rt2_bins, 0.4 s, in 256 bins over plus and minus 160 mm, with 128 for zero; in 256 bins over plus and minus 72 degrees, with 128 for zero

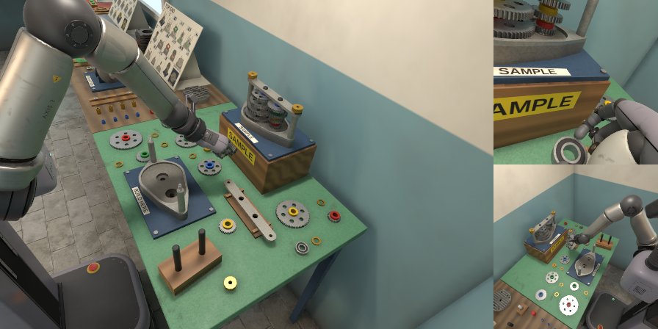R 534 -45 113, 33 30 -90, 67 -74 -1, 18, tips 14 17 91, 14 59 92, 5 38 53, -8 36 47. Base. Camera 242 -605 636, 42 61 -67, 87 -49 10

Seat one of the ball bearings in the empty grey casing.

0 134 153 129 128 128 135 243 128 128 128 128 128 128 128 128 128 128 128 128 124 133 121
